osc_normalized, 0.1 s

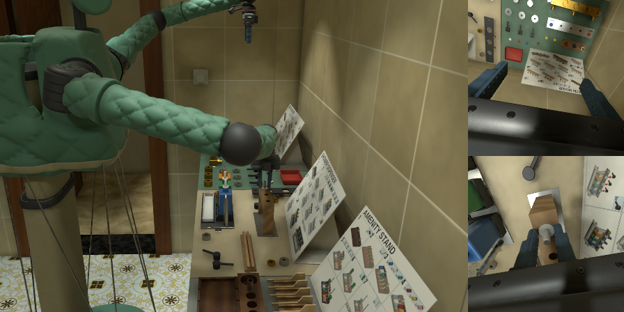R 709 42 150, 1 0 -100, 100 1 1, 24. L 673 619 664, 0 0 -100, 0 100 0, 110. Base. Camera 516 -1446 835, 4 93 -35, 100 -4 1

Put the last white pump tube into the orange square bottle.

[0.000, 0.000, 0.000, 0.000, 0.000, 0.000, 1.00, 0.000, 0.000, 0.000, 0.000, 0.000, 0.000, -1.00, 0.000, 0.000, 0.000]
